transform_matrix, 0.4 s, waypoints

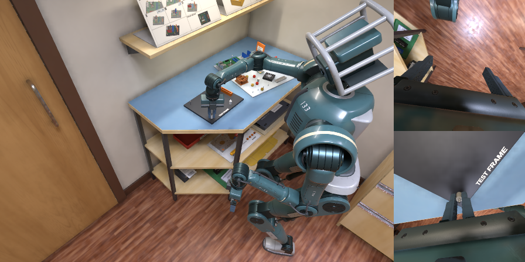R 497 -99 834, 0 0 -100, -95 -32 0, 11. L 290 229 670, 0 0 -100, 0 100 0, 110. Base. Camera 274 792 1697, 22 -65 -73, -95 -31 -2
right matrix: 0.323 -0.946 0.002 0.497 -0.946 -0.323 0.002 -0.099 -0.001 -0.002 -1.000 0.834; gripper: 0.011
left matrix: -1.000 0.000 0.000 0.290 0.000 1.000 0.000 0.229 0.000 0.000 -1.000 0.670; gripper: 0.110
base: 0.000 0.000 0.000

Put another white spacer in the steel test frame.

right matrix: 0.323 -0.946 0.001 0.497 -0.946 -0.323 0.002 -0.099 -0.001 -0.002 -1.000 0.833; gripper: 0.026
